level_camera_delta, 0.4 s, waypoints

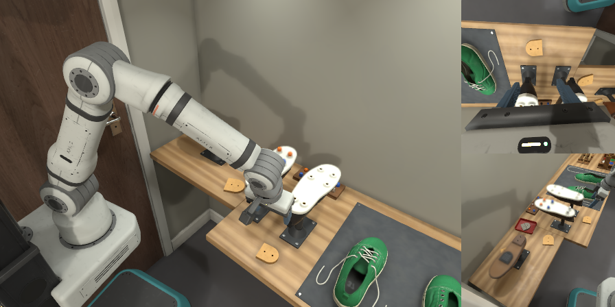R 106 594 518, 18 94 29, -84 -1 54, 76. Camera 778, -1 60 80, 100 1 0

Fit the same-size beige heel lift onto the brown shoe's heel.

R499644491500499500500
